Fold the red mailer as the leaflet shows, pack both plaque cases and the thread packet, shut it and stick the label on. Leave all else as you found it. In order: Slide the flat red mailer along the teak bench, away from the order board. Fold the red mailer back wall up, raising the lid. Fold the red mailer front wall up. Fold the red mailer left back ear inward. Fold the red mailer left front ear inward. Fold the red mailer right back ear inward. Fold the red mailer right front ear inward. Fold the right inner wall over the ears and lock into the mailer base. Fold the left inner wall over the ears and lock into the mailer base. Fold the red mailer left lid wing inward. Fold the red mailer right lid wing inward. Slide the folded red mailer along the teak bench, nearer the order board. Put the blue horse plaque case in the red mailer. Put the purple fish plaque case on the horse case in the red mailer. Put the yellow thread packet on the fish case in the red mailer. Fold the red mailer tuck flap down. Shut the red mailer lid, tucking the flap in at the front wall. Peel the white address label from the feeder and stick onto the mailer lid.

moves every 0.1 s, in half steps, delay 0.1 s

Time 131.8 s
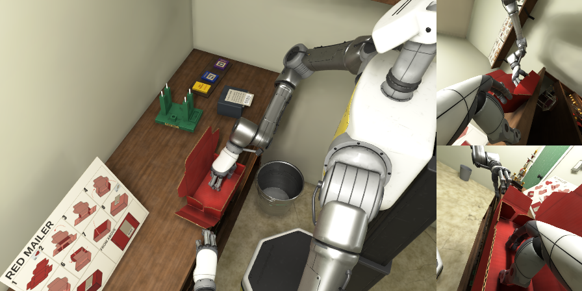C552 R510793438500600500430500429051t513518634i525585635m507585635r489543572e580713520 L494790372481566573488572432065t512490634i526408635m507409635r489457571e539713275

L487442541466524512500
Rt502509500 L489446546465524515500
Ri500501501m501497501 L491450552464522517500
L494456555464520517500
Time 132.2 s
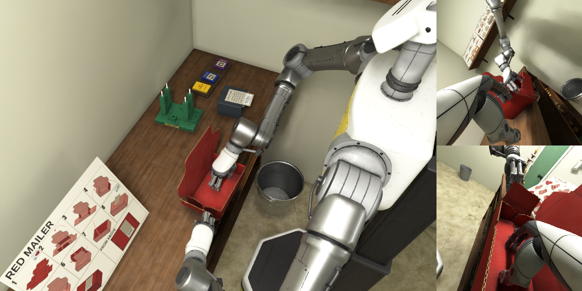C552 R510793438500600500430500429052t513518634i526586635m507585635r489543572e580713520 L492777381486583554467547418066t512490634i526408635m506407635r489457571e521697273

L497460556464520519500m501500500
Ri500501500 L502470552473514514500
Rm500499500 L512484551485506501500
Ri500500499 L521496552492502490500
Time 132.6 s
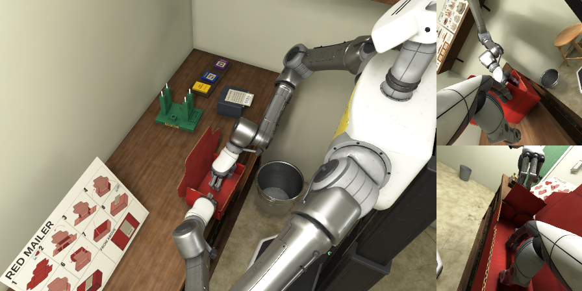C552 R510793438500600500430499429051t513517634i526586636m507584636r489543572e580713520 L491770392479592534452521415066t512490634i526408635m507408635r489457571e498681284

L523506551493502486500m499500500
Rt501508499i500499500 L517518549494502483500
L514528546495502480500
Rm500500501 L510526535497500486500i500496500
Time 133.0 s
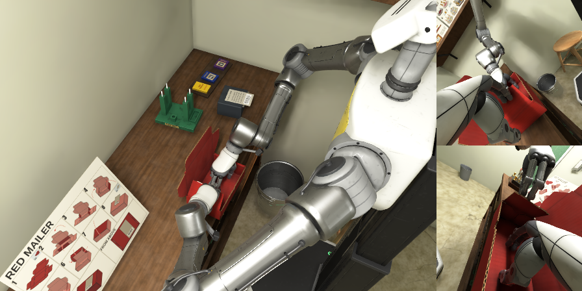C552 R510793438500600500430500429051t513517634i526585635m507584635r489543572e580713520 L495771402488595529452521415064t512490634i525412635m507408635r489457571e488680296

L505512515498500494500i500495500
L503502503i500495500
Ri499499500
Li501498500
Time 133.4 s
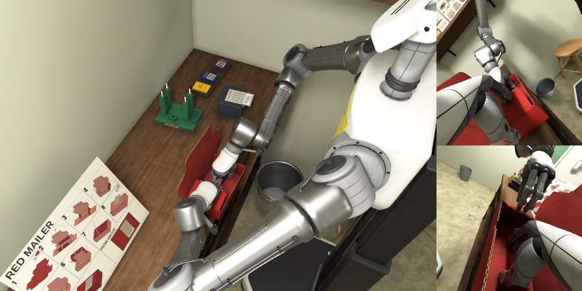C552 R510793438499600500430500429051t513517634i526585635m507584635r489543572e580713520 L497774406495596528453522414065t512490634i525409635m506408635r489457571e486682302

Rm500501501 L502510506499500498500t501496500i501504500m500504500
L507526514500500494500t501495500i500505500m500505500
L509534518500500494500t501495500i500505500m500505500
Ri500498501 L507530513501500496500t501496500i500505500m500505500
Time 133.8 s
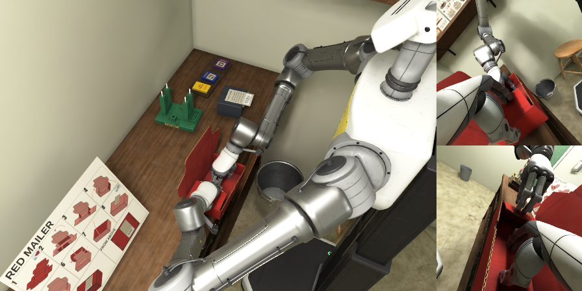C552 R510793438499600500430500429051t513517634i525585635m507584635r489543572e580713520 L497776407496596528454523414062t512488634i526410635m506410635r489457571e486685303

L505526509t501496500i500505500m500505500e513534506
L504526505t501496500i500505500m500505500e514532504
Ri500498500 L503526501t501496500i500505500m500505500e507524508
Rt501507500 L500524500497500503500t501496500i500499500m500505500
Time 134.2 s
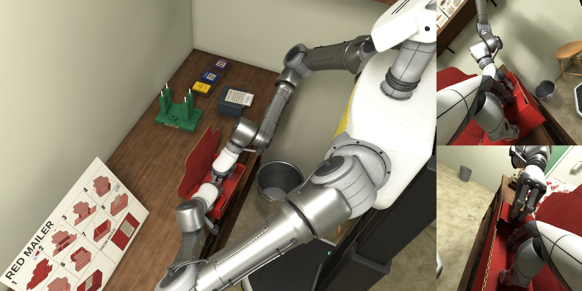C552 R510793438499600499430499429051t513517634i525585636m507584636r489543572e580713520 L499783410499596528454525414049t513482634i525418635m506417635r489457571e488692305

Rm500502501 L500522500492500503500t500501500m500505500
L500518500490498501500t500499500i500501500m501500500
L499514498487498500500t500494499i500505499m500502499r500499499
Ri500498499m500503500 L499512496487500500500t500493499r500499498
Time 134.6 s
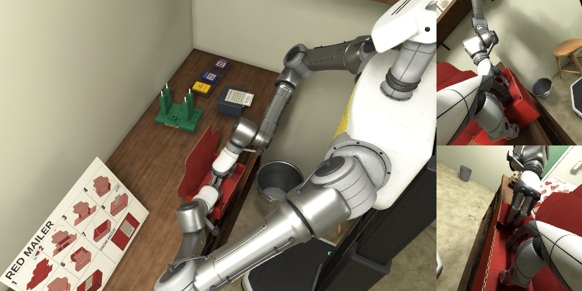C552 R510793438499600499430499429051t513517634i526585636m507584636r489543572e580713520 L498787410498597524455521413045t513481634i525418635m507421635r489457571e487693308

L497510497489500500500t500494499i500504500m500504499r500499498
L496508495490498501500t500496500i500504500r500500498
R504522501t501506500 L496506495490498501500t499497500m500503500
L499504496490500501500t500497500i500503500m500503500
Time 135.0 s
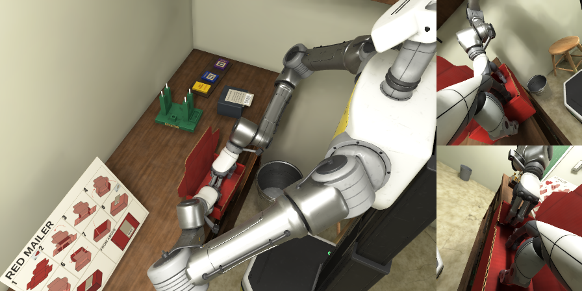C552 R511793438500600500430500429050t513518634i526584635m507585635r489543572e580713520 L498790409498598517455515412037t514475633i525421635m507423634r489456569e483689313

L499502496490500501500t500497500i500504500m500503500
Rt501505500m499502501 L499500498492500501500t500497500m500503500
L499500498494500500500t500497500i500504500m500504500
Ri500500501 L499500498494500502500t500498500i500504500m500504500
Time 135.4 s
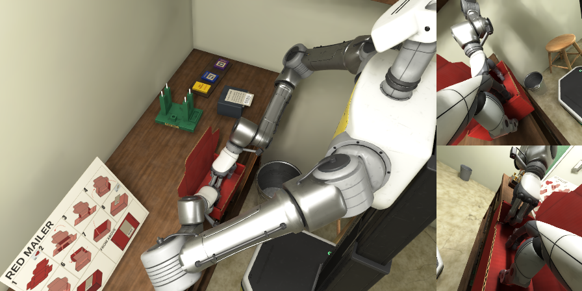C552 R511793438500600500430500429050t513518634i526584635m507585635r489543572e580713520 L498790408496599510456507411030t515471633i525424635m507425635r489456568e479684318

Lt500497499i500505499m500504499
Lt500497499m500505499
R500500500500500500500t501504500m500502501 Lt500497499i499504499
Lt500497500
